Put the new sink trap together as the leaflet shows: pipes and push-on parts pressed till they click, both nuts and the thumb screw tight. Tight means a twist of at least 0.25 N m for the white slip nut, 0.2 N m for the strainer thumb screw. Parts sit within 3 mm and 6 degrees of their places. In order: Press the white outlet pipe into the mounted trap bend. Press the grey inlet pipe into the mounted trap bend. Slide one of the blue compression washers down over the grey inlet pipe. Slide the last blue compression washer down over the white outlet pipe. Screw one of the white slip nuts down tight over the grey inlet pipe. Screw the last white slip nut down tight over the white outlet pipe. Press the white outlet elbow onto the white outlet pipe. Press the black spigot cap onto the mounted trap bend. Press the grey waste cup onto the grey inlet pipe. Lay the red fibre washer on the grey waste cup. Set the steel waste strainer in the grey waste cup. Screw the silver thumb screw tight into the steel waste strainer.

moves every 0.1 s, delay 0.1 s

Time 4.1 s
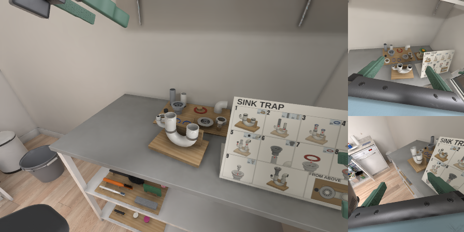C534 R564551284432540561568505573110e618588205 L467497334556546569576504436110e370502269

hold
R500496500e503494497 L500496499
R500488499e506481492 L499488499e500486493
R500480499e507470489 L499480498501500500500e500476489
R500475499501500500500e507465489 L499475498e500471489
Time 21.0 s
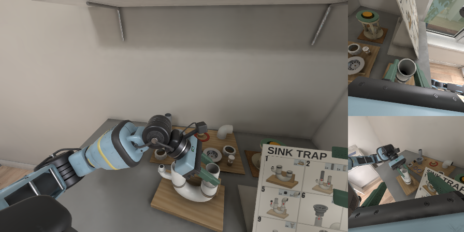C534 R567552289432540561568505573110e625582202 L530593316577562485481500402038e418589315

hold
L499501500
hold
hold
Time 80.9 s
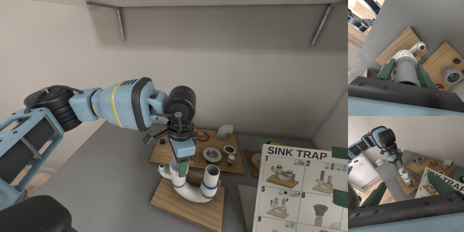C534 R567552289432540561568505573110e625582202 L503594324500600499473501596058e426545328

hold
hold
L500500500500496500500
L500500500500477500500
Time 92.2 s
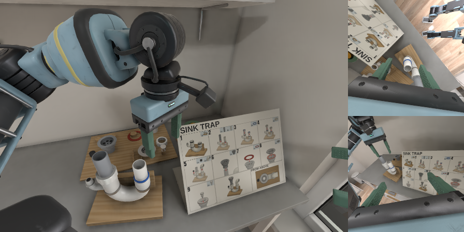C534 R567552289432540561568505573110e625582202 L493559312500600500435500424072e419523323

hold
hold
L499489511500492500506
L497479524500484500500
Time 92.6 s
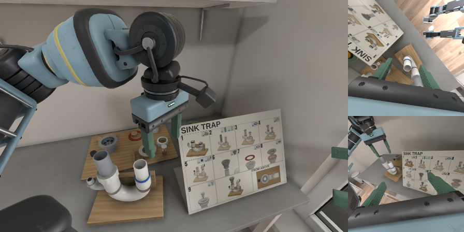C534 R567552289432540561568505573110e625582202 L493559313500600500436500423072e419523323

L495478537500480500500e494484493
L494483546500480500500e495485493
L493491551501481500500
L493502552501481500500
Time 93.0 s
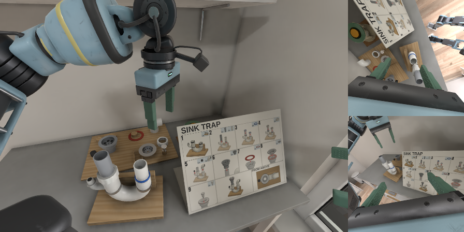C534 R567552289432540561568505573110e625582202 L491550330500600499461500408078e418518321

L493512551501481500500
L493520549501481500500
L494526546501481500500
L495531544501481500500
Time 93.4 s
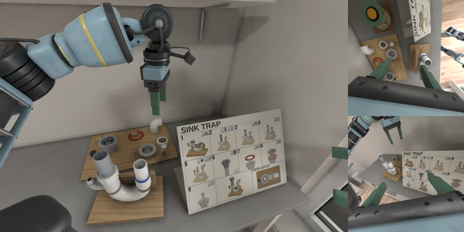C534 R567552289432540561568505573110e625582202 L487556351500600500489500401078e419521322

L496535541501481500500e507512505
L496539538500480500500
L496541534501481500500
L496544532501481500500
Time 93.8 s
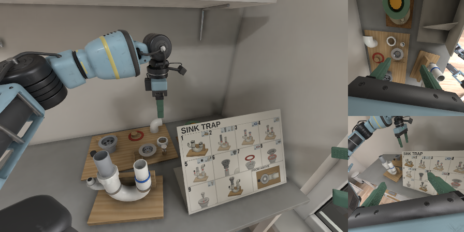C534 R567552289432540561568505573110e625582202 L485571369500600499519499402078e422527325

L496545530501481500500
L497546528501481500500
L498547526501481500500
L498548524500481500500
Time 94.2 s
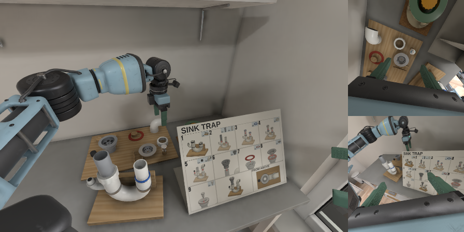C534 R567552289432540561568505573110e625582202 L483591382500600500546500411078e428536328

L498548520500481499500
L498546517501481499500
L499539512501481500500
L500531507501482500500
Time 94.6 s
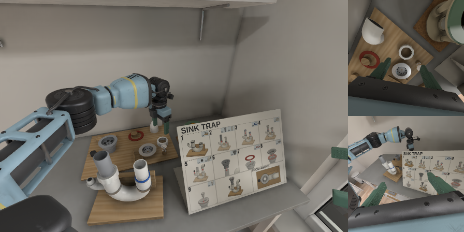C534 R567552289432540561568505573110e625582202 L482611390500600499570499429078e435547329

L500517503501489500500
L500506501
hold
hold
L503512500
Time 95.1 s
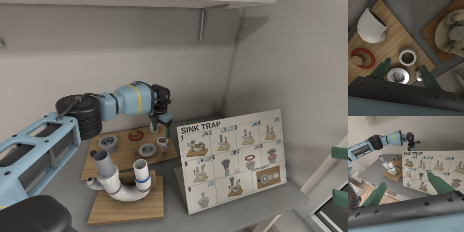C534 R567552289432540561568505573110e625582202 L482618391500600500579500439078e438551329

L506524500
L505526499
L502521500
L500515500
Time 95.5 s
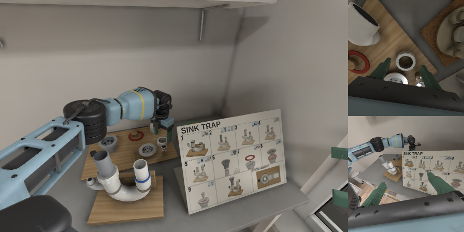C534 R567552289432540561568505573110e625582202 L483626391500600500579500439078e441555329

L500510500
L500504500
hold
hold
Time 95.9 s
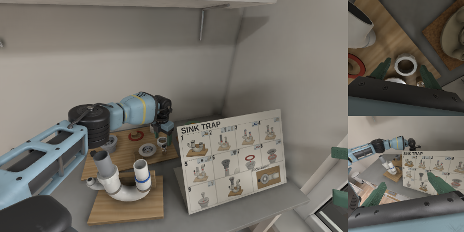C534 R567552289432540561568505573110e625582202 L483630391500600500579500438078e442558328

L500500500500500500460
L500500500500500500460
L501500500500500500460
L501500500500500500460
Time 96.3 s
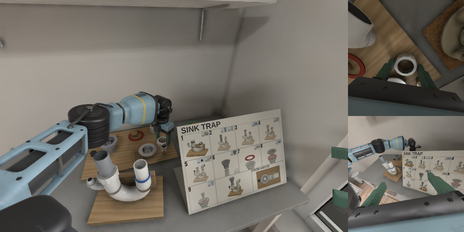C534 R567552289432540561568505573110e625582202 L483630391500600500579500438059e442558328

L500500500500500500490
L499500500500500500490
L500500500500500500490
L500500500
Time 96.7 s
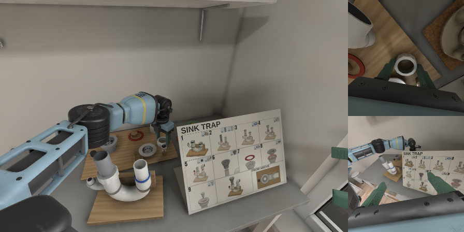C534 R567552289432540561568505573110e625582202 L483630391500600500579500438058e442558328

hold
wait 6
L497485499500496500500
L494469496500491500500
L487459489500486500500
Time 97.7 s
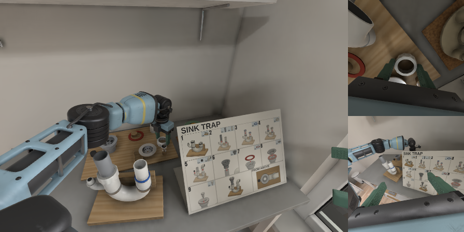C534 R567552289432540561568505573110e625582202 L483628391500600500580500440058e441557328

L481459482499483500500
L478459477499482500500
L478460473500482500500
L480461470500482500500
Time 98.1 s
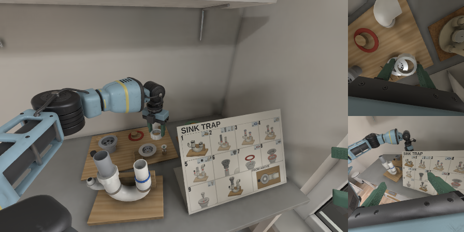C534 R567552289432540561568505573110e625582202 L476610384500600500592500461058e424546328

L482463467499482500500
L485465464499482500500
L488466461499482500500e471483487
L493468459499482500500
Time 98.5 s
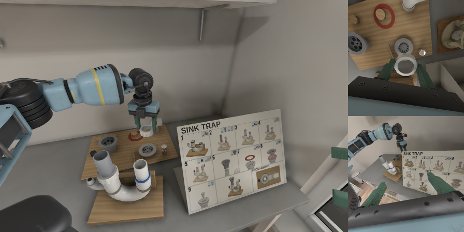C534 R567552289432540561568505573110e625582202 L469594370500600501599500487058e407539323

L498471457499482500500
L504475454499481501500
L509478453499481501500
L516483453500482500500
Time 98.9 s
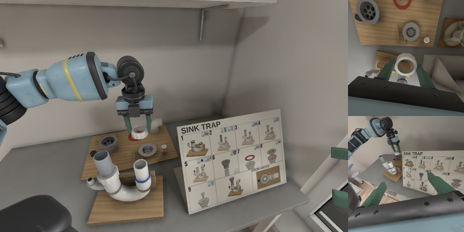C534 R567552289432540561568505573110e625582202 L468581352500600500599500514058e399534318

L522489454500482500500
L526495456499482500500e515489505
L526501460499482500500e518489506
L519508469500482500500e514494505
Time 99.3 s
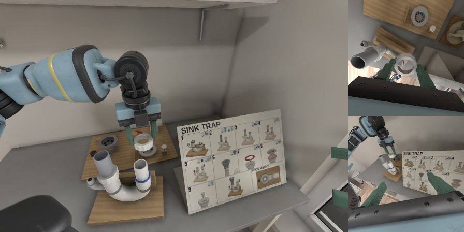C534 R567552289432540561568505573110e625582202 L476576332500600501591500540058e401530319

L511512479500483499500e508499503
L504509489499490499500
hold
L500501500500499500500
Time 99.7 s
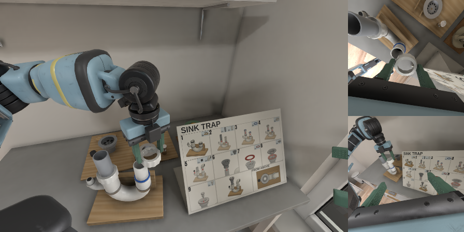C534 R567552289432540561568505573110e625582202 L482579322500600500580500560058e405528320

hold
hold
L491500499
L482501498
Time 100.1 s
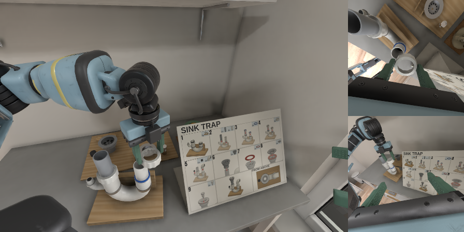C534 R567552289432540561568505573110e625582202 L482579322500600500580500560058e405528320

L480501498
L484502498
L492509499
L498516499
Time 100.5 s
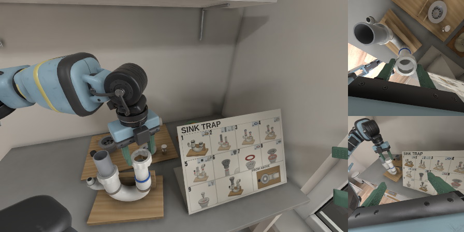C534 R567552289432540561568505573110e625582202 L475580321501600500580499560058e398530317

L500518499
L500516500
L500514500
L500511500
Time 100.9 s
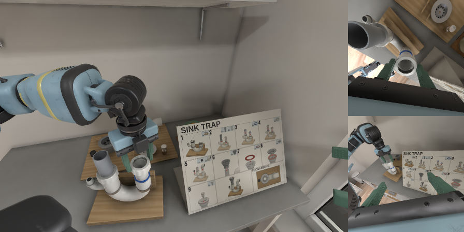C534 R567552289432540561568505573110e625582202 L474587321500600500580500560058e397533317

L500507500
hold
hold
hold
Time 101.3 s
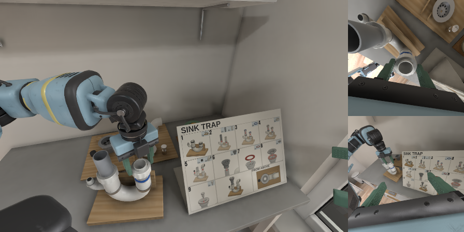C534 R567552289432540561568505573110e625582202 L474590321500600500580500560058e397535317

L500512500
L500522500e500505501
L500522500
L500514500
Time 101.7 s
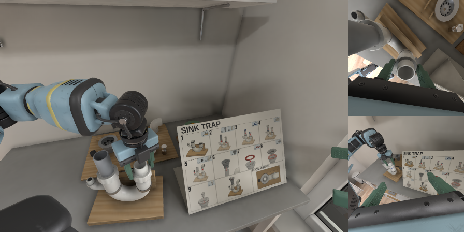C534 R567552289432540561568505573110e625582202 L474596321500600500580500560058e397537318

L500508499
hold
hold
L500503500499523500500
L500503500499547500500
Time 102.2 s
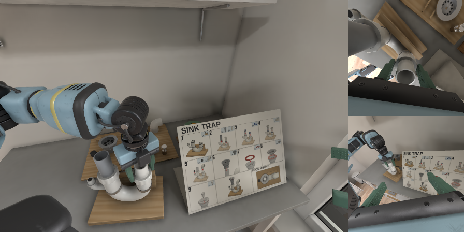C534 R567552289432540561568505573110e625582202 L474599321500600500580500560058e398538318

L500503500499555500500e499500500
L500503499499556500500
L500502499499556500500
L499502499499556500500
